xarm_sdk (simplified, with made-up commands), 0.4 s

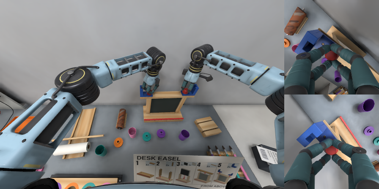R 550 -277 278, 1 -5 -100, -81 59 -3, 0, tips 20 -5 130, 19 8 131, -19 8 131, -19 -10 132. L 540 -48 275, 7 4 -100, 64 -76 1, 0, tips 21 5 131, 19 -9 132, -19 -6 129, -19 8 131. Base. Head 0 48. Camera 131 -1 691, 67 0 -74, 0 -100 0
right.set_servo_cartesian([550.5, -276.7, 278.3, -178.1, -2.0, -126.0])
right.set_gripper_position(0)
right.move_thumb(20.3, -5.2, 130.2)
right.move_index(18.6, 7.6, 131.1)
right.move_middle(-18.6, 7.8, 130.7)
right.move_ring(-18.6, -10.0, 131.6)
left.set_servo_cartesian([540.0, -47.7, 274.9, 179.2, -4.9, 40.2])
left.set_gripper_position(0)
left.move_thumb(21.3, 4.8, 130.7)
left.move_index(18.6, -9.4, 131.6)
left.move_middle(-18.6, -6.4, 129.5)
left.move_ring(-18.6, 8.0, 130.9)
base.move(0.0, 0.0, 0.0)
head.move(0.1, 48.0)

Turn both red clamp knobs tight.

right.set_servo_cartesian([551.1, -277.4, 276.3, -177.3, -0.8, -160.1])
right.move_thumb(18.8, 5.1, 125.0)
right.move_index(18.6, -11.8, 120.5)
right.move_middle(-18.6, -10.5, 121.2)
right.move_ring(-18.6, 11.3, 121.0)
left.set_servo_cartesian([541.4, -47.6, 270.2, 184.3, -3.0, -21.9])
left.move_thumb(18.4, -7.9, 123.9)
left.move_index(18.6, 10.6, 120.7)
left.move_middle(-18.6, 10.2, 120.9)
left.move_ring(-18.6, -13.2, 119.9)
base.move(0.1, 0.0, 0.0)
head.move(0.2, 48.0)
